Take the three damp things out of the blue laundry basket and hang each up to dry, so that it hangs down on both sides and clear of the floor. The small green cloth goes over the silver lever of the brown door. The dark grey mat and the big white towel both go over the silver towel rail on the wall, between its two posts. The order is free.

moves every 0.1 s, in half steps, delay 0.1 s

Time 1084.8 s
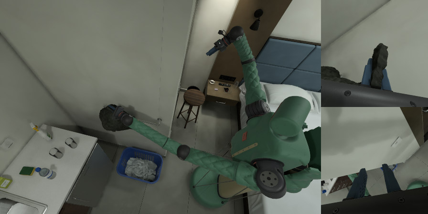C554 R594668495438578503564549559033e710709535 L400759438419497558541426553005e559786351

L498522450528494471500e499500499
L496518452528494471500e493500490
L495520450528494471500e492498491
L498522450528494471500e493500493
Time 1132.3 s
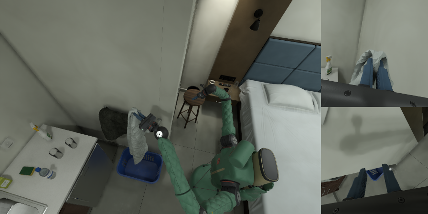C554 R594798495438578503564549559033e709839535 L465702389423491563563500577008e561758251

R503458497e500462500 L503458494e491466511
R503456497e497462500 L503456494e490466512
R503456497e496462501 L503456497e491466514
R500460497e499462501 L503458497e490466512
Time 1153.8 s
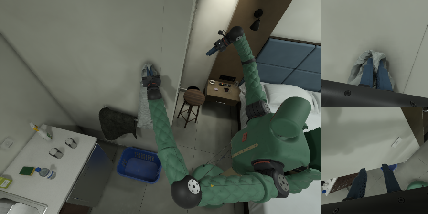C554 R594668495438578503564549559033e711710535 L486664447481484597598500519008e531665270

L494558503499502501500
L493558501499502501500
L490560501e478558520
L493558501500500500500e482548522
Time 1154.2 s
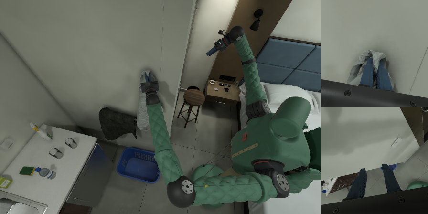C554 R594668495438578503564549559033e711710535 L483678447482486597598500519008e528675271

L493558501497502500500
L492558500
L492558500499500501500e484550523
L493556501
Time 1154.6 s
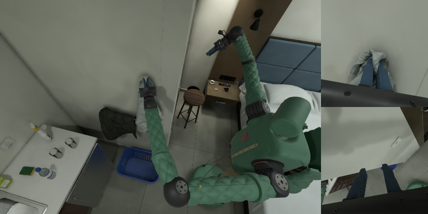C554 R594668495438578503564549559033e711710535 L480692448482488598598500518007e525684272

L494554503500500500500
L494548500499502499500
L497536500e492526527
L500518497e496510523
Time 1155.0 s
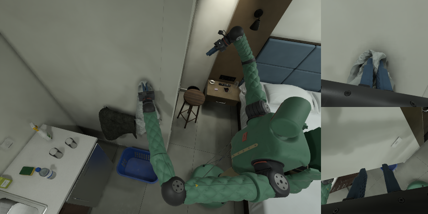C554 R594668495438578503564549559033e711710535 L477702449482489598598500518007e523690274

Le498504521
hold
hold
hold
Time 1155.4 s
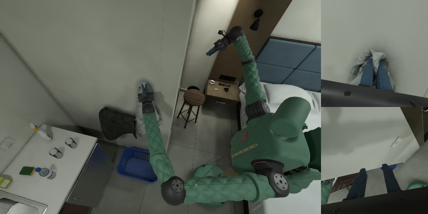C554 R594668495438578503564549559033e711710535 L477703449482489598598500518007e523690274

hold
hold
hold
hold
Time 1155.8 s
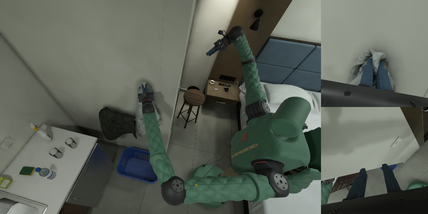C554 R594668495438578503564549559033e711710535 L477703449482489598598500518007e523690274

hold
hold
hold
hold
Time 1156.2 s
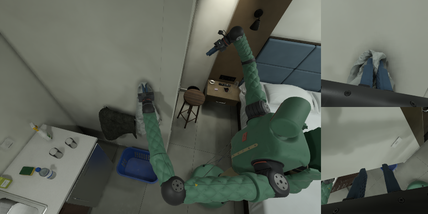C554 R594668495438578503564549559033e711710535 L477703449482489598598500518007e523690274

hold
hold
hold
hold
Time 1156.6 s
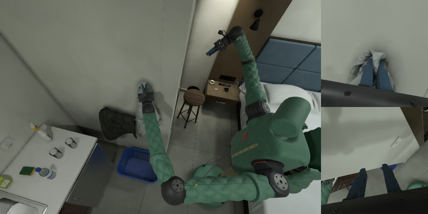C554 R594668495438578503564549559033e711710535 L477703449482489598598500518007e523690274

hold
hold
hold
hold
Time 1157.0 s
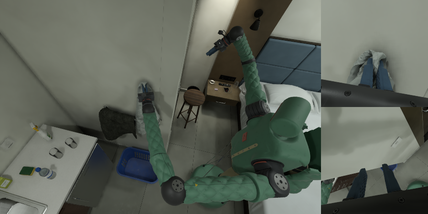C554 R594668495438578503564549559033e711710535 L477703449482489598598500518007e523690274

hold
hold
hold
hold
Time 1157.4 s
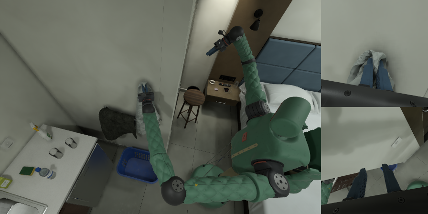C554 R594668495438578503564549559033e711710535 L477703449482489598598500518007e523690274

hold
L502512487500498500500
L498528477497496500500
L493544466497494500500
L492550456496494498500e497514491
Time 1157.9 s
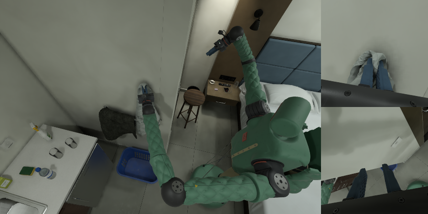C554 R594668495438578503564549559033e711710535 L476708446480491598598500520007e523692270

L488554440496492498500
L483550426494490497500
L481544409494490497500e507504452
L477534399493488498500e512494445
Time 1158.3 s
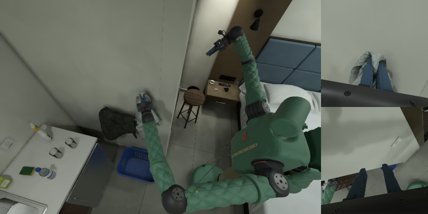C554 R594668495438578503564549559033e711710535 L472720433473495596596499527007e525691260

L476532394493488498500e514498441
L476538394492488497500e514506441
L476542397492488497500
L475550400492488497500
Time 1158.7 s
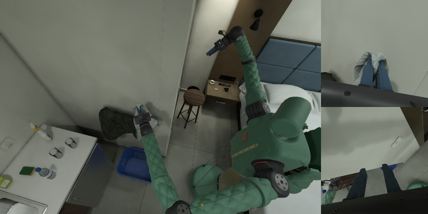C554 R594668495438578503564549559033e711710535 L466729411465502594594499535007e529689244

L475558403494488497500e514510454
L477564404494486497500e513508464
L479566410492486497500e510514469
L479572413492486497500
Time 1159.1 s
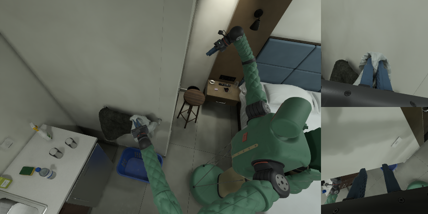C554 R594668495438578503564549559033e711710535 L460742391457507590590499543007e533690232

L479574416493488498500
L480578417493486498500
L482582424492486497500e504540477
L483586429492486497500e501548483
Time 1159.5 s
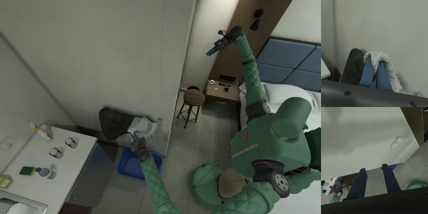C554 R594668495438578503564549559033e711710535 L456759374449513585586500551007e536697224

L485594437493490495500
L488602446493492495500e499574484
L492604459492494494500e494576497
L496610466492496494500e490574510
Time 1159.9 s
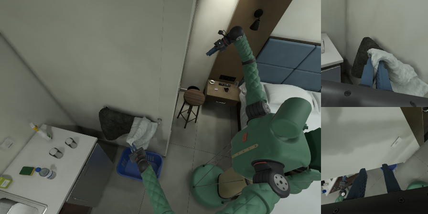C554 R594668495438578503564549559033e711710535 L452781362445520581583500556007e537710220

L495608472492496494500e488564517
Re493496501 L498610474492496494500e486560524
L498610477492498494500e488560525
L499608482493498495500e485560533
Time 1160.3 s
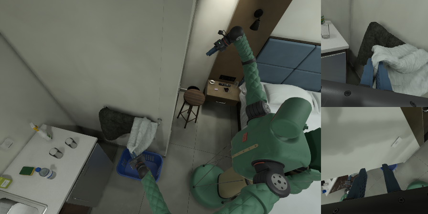C554 R594668495438578503564549559033e712710535 L451805357445528578582500558007e536722221

L500612489492496494500e483558540
L502610496492496494500e483562546
L503612503492496494500e479560557
L508612512490496495500e481560562
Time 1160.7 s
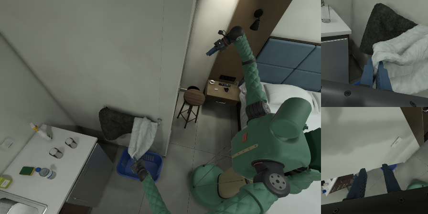C554 R594668495438578503564549559033e711710535 L451829356445534576581500559007e533734229

L509610519490496495500e479558571
L509606524492496494500e486572567
L512606530492498494500e495586562
L512606530492496494500e498582565
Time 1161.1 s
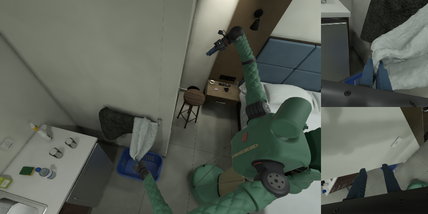C554 R594668495438578503564549559033e711710535 L452853361445541573580500560007e531748240

L512604530492496494500e494570579
L513606534492496494500e495568586
L514602542490498495500e498568592
L515596546490498495500e504566592
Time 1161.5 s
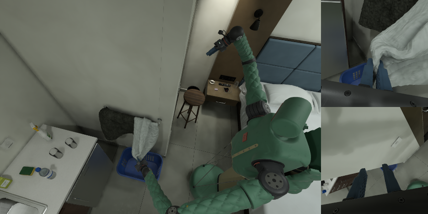C554 R594668495438578503564549559033e711710535 L454877369446547570579500561007e531763255

L518590557493498495500e509568598
L520588563493498495500e515574604
L523582569494498497500e520574607
L524578573494498497500e527574609
